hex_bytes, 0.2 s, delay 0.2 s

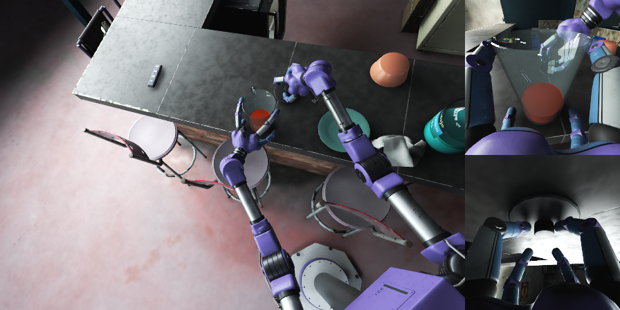R 101 1049 716, -36 82 45, -91 -41 1, 69, tips 0 -44 179, 45 0 179, 0 44 179, -44 0 179. L -39 998 523, 42 16 89, 69 -70 -20, 195, tips 0 110 179, 110 0 179, 0 -110 179, -110 0 179. Camera 1096, -14 93 33, 99 15 0

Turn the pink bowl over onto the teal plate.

799867736800800800A408008137F580080080080080080080080080082281D6A8800800800000800800800800800800800800800800800800
